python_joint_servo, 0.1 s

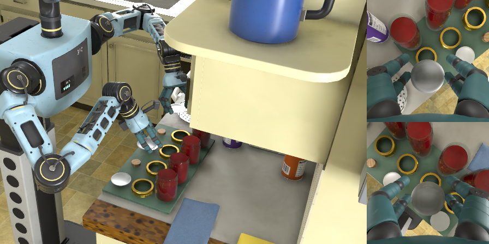R joints 50 29 -61 130 45 -94 131, 405 -1 137, 39 32 -86, 63 -78 0, 62, tips 19 -39 132, 19 40 131, -19 39 131, -19 -39 131. L joints 42 84 -46 137 -101 65 -78, 408 226 136, 34 -28 -90, -65 -76 0, 62, tips 19 39 131, 19 -39 131, -19 -40 131, -19 39 131. Torso joints 783. Base. Camera 905 -1123 1041, -28 78 -56, 93 37 7
right.servo_j([0.876, 0.512, -1.064, 2.264, 0.777, -1.633, 2.289])
right.gripper.move(0.062)
right.move_thumb(0.019, -0.039, 0.132)
right.move_index(0.019, 0.040, 0.131)
right.move_middle(-0.019, 0.039, 0.131)
right.move_ring(-0.019, -0.039, 0.131)
left.servo_j([0.742, 1.459, -0.809, 2.386, -1.768, 1.140, -1.364])
left.gripper.move(0.062)
left.move_thumb(0.019, 0.039, 0.131)
left.move_index(0.019, -0.039, 0.131)
left.move_middle(-0.019, -0.040, 0.131)
left.move_ring(-0.019, 0.039, 0.131)
torso.move(0.783)
base.move(0.000, 0.000, 0.000)

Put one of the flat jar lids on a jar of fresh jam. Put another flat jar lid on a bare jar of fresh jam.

right.servo_j([0.927, 0.563, -0.985, 2.152, 0.883, -1.577, 2.160])
right.move_index(0.019, 0.039, 0.131)
right.move_middle(-0.019, 0.038, 0.130)
right.move_ring(-0.019, -0.037, 0.131)
left.servo_j([0.813, 1.320, -0.780, 2.192, -1.728, 1.253, -1.479])
left.gripper.move(0.061)
left.move_middle(-0.019, -0.038, 0.130)
left.move_ring(-0.019, 0.038, 0.130)
